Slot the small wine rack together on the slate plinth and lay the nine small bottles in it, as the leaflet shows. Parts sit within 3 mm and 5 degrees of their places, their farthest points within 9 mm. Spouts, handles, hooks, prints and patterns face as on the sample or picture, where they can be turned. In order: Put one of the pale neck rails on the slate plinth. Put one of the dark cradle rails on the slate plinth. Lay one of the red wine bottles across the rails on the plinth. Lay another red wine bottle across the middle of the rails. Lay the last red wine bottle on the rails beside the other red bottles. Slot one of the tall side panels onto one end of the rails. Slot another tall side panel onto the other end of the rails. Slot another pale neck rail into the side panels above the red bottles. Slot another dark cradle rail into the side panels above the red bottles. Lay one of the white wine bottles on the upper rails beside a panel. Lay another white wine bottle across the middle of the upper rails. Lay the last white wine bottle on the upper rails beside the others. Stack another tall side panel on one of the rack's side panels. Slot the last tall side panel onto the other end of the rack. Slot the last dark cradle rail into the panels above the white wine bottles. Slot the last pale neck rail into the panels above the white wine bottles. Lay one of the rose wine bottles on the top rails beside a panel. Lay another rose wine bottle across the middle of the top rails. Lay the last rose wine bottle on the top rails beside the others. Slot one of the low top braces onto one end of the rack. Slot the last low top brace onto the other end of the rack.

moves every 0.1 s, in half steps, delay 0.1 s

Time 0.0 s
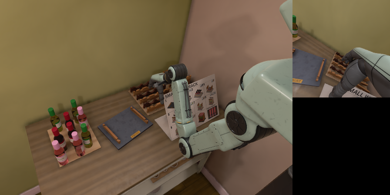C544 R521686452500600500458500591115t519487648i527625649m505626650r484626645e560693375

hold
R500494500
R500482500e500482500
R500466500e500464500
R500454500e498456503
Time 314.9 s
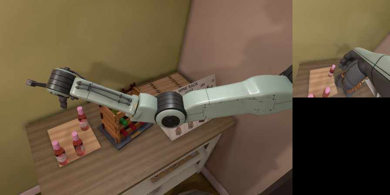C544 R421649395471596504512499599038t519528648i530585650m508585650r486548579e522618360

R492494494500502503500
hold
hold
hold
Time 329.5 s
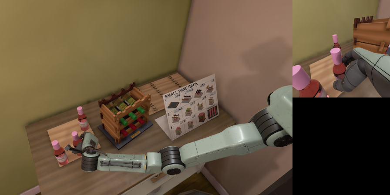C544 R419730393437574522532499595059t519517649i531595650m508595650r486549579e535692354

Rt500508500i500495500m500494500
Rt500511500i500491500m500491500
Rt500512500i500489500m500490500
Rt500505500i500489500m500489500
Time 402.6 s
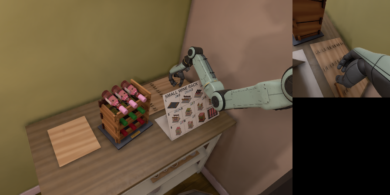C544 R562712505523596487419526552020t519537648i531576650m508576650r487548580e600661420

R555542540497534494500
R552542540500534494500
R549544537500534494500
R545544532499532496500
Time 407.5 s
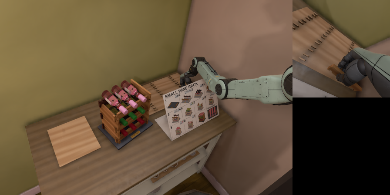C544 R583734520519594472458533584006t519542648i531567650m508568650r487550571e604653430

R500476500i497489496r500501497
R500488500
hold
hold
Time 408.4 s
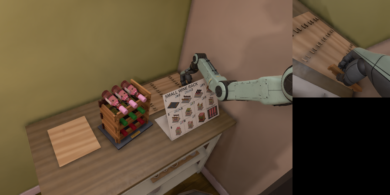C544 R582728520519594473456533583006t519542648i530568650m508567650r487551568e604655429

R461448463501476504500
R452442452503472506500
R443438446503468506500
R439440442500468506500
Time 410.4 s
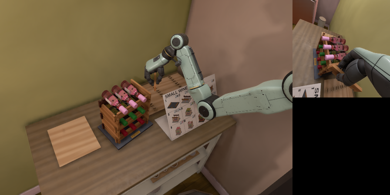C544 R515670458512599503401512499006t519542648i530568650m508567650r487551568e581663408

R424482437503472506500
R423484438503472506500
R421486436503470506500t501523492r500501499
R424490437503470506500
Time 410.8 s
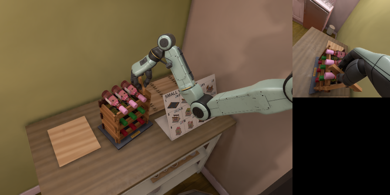C544 R498666444507599508403508477006t519542648i530568650m508567650r487551568e571660405

R424492437503470506500
R424496437503470506500
R423498438504470507500
R427504439504468507500
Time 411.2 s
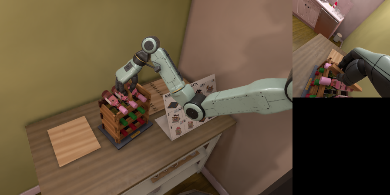C544 R480665429501599511411506455006t519542648i530568650m508568650r487552567e562656400

R431512444504466507500
R446526457503470506500
R463534474501476504500
R481540488501484501500
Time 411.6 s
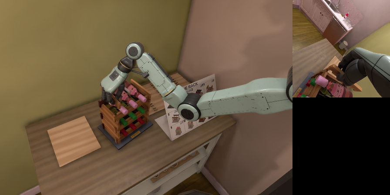C544 R466669418494599513424505435006t519543648i530568650m508568650r487552567e554652396

R493538495501492501500
R500534497500496503500
R501526499
R500514500
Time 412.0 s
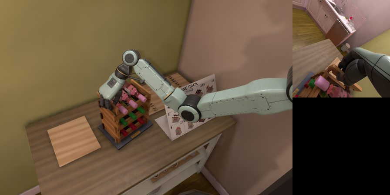C544 R464677417493599513429504430006t519542648i530568650m508568650r487552567e554653395

hold
hold
hold
R501504501501502501500
R504506502
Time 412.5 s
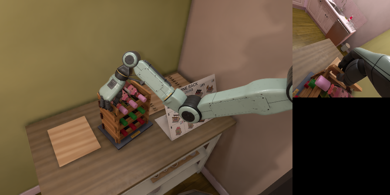C544 R464679417492599513429504430006t519542648i530568650m508568650r487552567e555654395

R503508500501502501500
R500508500
R500510500
R500510500
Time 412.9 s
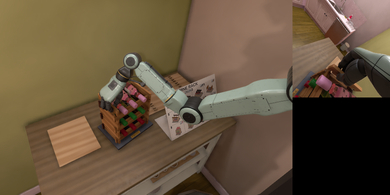C544 R464680417492599514427504431006t519542648i530568650m508568650r487552567e556655394

R500508500
hold
hold
R501500501
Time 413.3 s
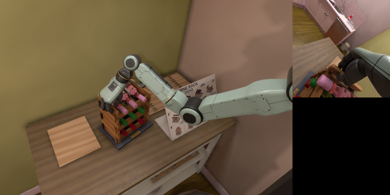C544 R464682417492599514428504431006t519542648i530568650m508568650r487552567e556655394

hold
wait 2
R501500499
R501502499
R500504500499500501500
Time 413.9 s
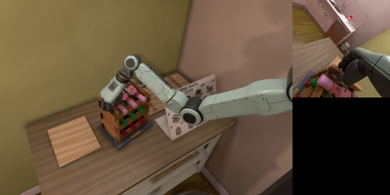C544 R464682417492599514428504431006t519542648i530568650m508568650r487552567e556656394

R500506500
R501508499
R500508500
R500508500
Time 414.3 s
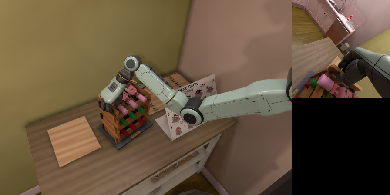C544 R464683417491599514427503431006t519542648i530568650m508568650r487552567e557656393

R500508500
R503506500
R504504499
R503504500
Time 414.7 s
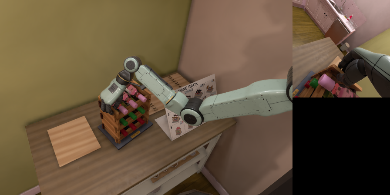C544 R464685417491599514428503431006t519542648i530568650m508568650r487552567e557656393

R501506501
R501506501
hold
R500504500
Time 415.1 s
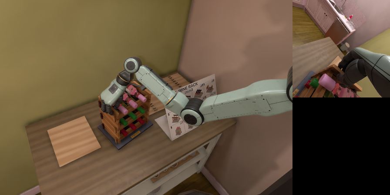C544 R464686417491599514428503431006t519543648i530568650m508568650r487552567e557657393

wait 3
R499504499t501517494i499491497m500489495
R499502499t500506498i500497499m500496498
Rt500499500i500501500m500501500
R500500500
Ri499501500m500501500
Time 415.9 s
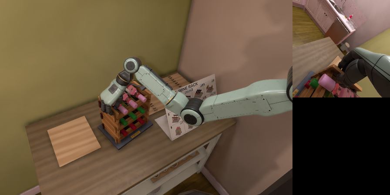C544 R464686417491599514427503431009t519541648i531569650m508569650r487552567e557657393

Rt500499500i500501500m500501500
Rt500498500i500503500m500503500
Rt500496500i500504500m499504500
Rt500497500i500503500
R500498500t501499500i500502500m500503500r500498505
R500482500t501501500i500501500r500496508
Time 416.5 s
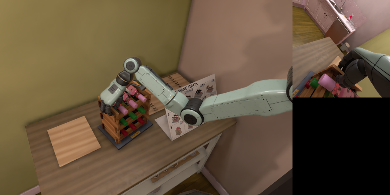C544 R464686417491599514428503431017t518537648i530573650m507573650r487552567e557657393

R501464501t501500500i500502500m501502500r500497509
R513448502503500506500t500496500i500506500m501505500r500499507
R525438504505500512500t500492500i500509500m500508500r500500505
R546446510508498517500t500489500i500511500m500510500
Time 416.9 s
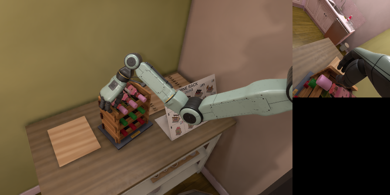C544 R465678417489598515427502431020t519537648i530576650m508576650r487548576e557656394

R564458515510498523500t500489500i500511500m500511500
R578462518511498528500t500491500i500508500m500509500
R591464520513498529500
R598466522513500529500
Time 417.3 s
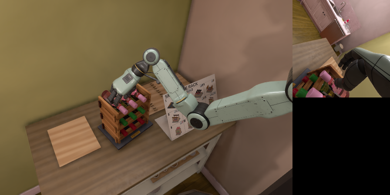C544 R477667420472593522429495430045t519524648i530589650m508589650r487548579e568664393

R601468522513500529500
R599468521514500528500
R598470519516502526500
R590474519514502525500
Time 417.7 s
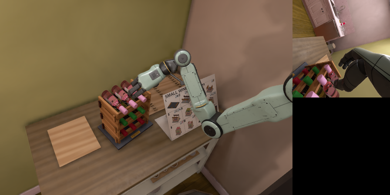C544 R498659425451582531431486429050t519522648i530590650m508591650r487548579e587674389

R577478517512502522500
R559482512509502516500
R539488508507502510500
R521494505504500504500
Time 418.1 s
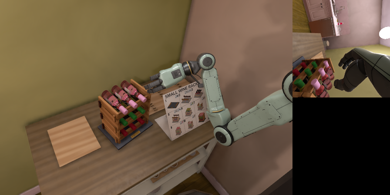C544 R515653429439569539433481429050t519522648i530590650m508591650r487548579e600679384

R508498503501500501500
hold
hold
hold
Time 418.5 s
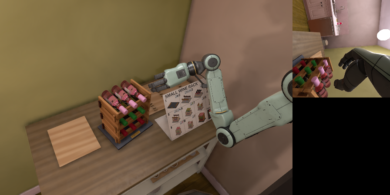C544 R518652430437566540433480428050t519522648i530590650m508591650r487548579e602680383

hold
hold
hold
hold
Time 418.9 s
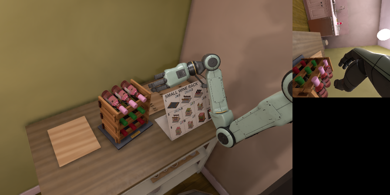C544 R518652430437567540433480428050t519522648i530590650m508591650r487548579e602680383

hold
hold
hold
hold
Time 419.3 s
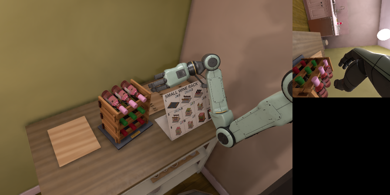C544 R518652430437567540433480428050t519522648i530590650m508591650r487548579e602680383

done
